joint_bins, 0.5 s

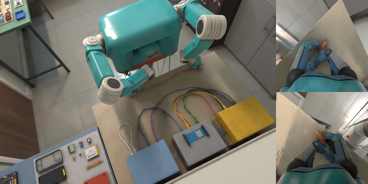R joints 101 23 -109 129 101 -81 40, 210 -181 12, -11 -56 -82, 16 81 -57, 0, tips 0 24 80, 13 0 123, 0 -5 97, -13 0 123. L joints 125 17 -146 143 88 -43 37, 216 306 10, -6 58 -81, -10 81 58, 0, tips 0 -24 80, 10 0 121, 0 5 97, -10 0 121. Torso joints 424. Base. Camera 758 -199 1021, -46 6 -89, 36 92 -13

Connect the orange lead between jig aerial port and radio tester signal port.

128 128 128 128 128 128 128 0 128 128 128 126 128 128 128 128 128 128 128 128 128 128 128 128 128 128 128 0 128 128 128 122 129 123 128 128 128 135 129 123 128 128 128 128
